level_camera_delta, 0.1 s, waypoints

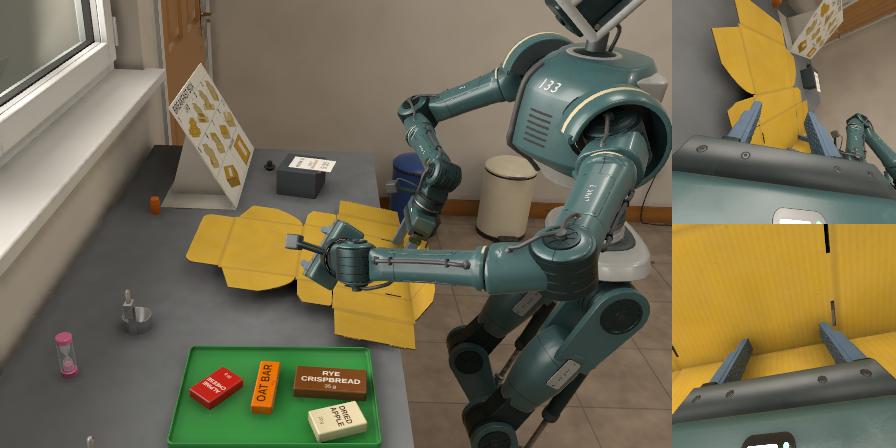R 175 747 1301, -37 93 2, 1 -2 100, 94. L -9 603 1050, -30 39 87, 48 -73 49, 60. Base. Camera 761, 2 46 89, 100 -4 0

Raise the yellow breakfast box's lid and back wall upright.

R501506500501499512501 L469505496512491492500 B500500500
